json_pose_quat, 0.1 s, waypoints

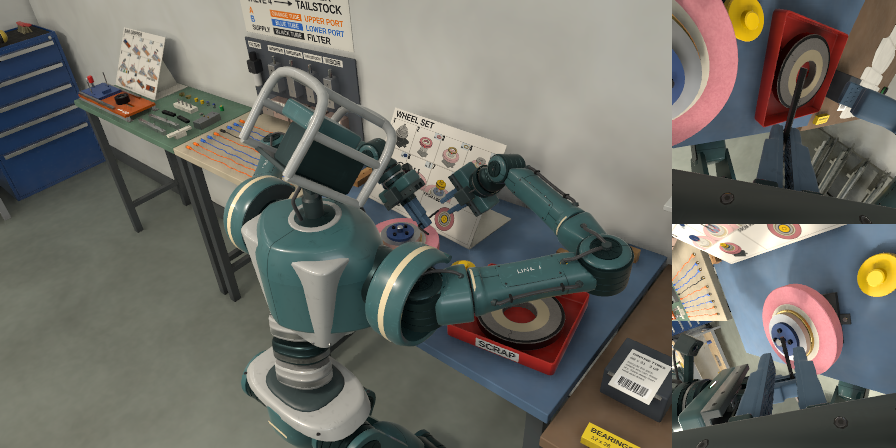R 417 -26 240, 2 71 -71, -2 -71 -71, 20. L 359 7 206, -1 -70 -71, 12 -71 70, 4. Base. Camera -505 -693 1007, 53 63 -57, 70 -70 -13
{"right": {"position": [0.417, -0.026, 0.240], "rotation": [0.383, -0.924, 0.014, -0.005], "gripper": 0.020}, "left": {"position": [0.359, 0.007, 0.206], "rotation": [0.379, 0.923, 0.054, -0.027], "gripper": 0.004}, "base": [0.000, 0.000, 0.000]}

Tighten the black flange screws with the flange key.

{"right": {"position": [0.412, -0.068, 0.249], "rotation": [0.343, -0.932, 0.118, -0.004]}, "left": {"rotation": [0.378, 0.924, 0.051, -0.029], "gripper": 0.000}}
